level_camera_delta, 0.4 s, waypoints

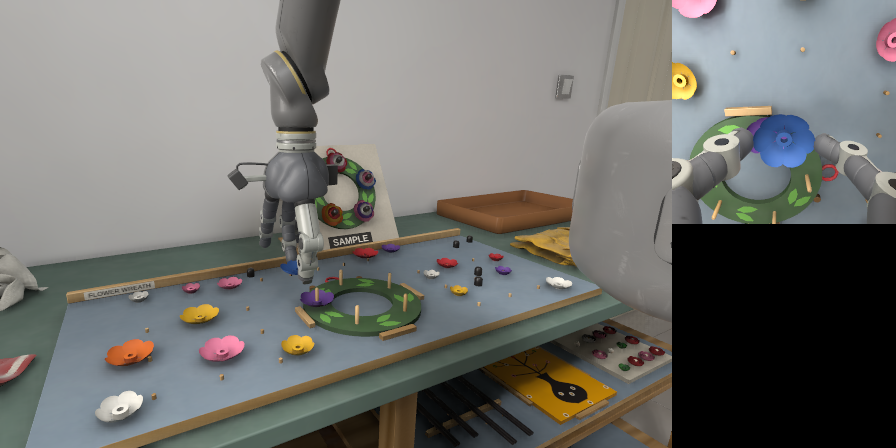R -61 227 605, -1 100 0, -37 -1 93, 54, tips 0 -40 176, 30 111 168, 0 38 178, -30 113 166. Base. Camera 327, 0 27 96, 100 0 0

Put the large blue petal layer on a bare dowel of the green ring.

R626503544499539499485t500503499i500500500m500496499r500500500 B500500500
